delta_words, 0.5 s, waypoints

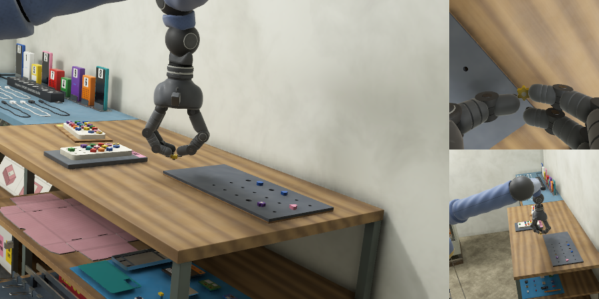R -84 362 1499, 0 100 1, -100 0 8, 6, tips 0 -17 159, 15 14 161, -15 10 160. Base. Camera 429, 2 22 97, 100 -9 0

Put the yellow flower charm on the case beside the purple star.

R left 175 away 98 ccw 5 close 4t500502499i500497499m500500500 B500500500
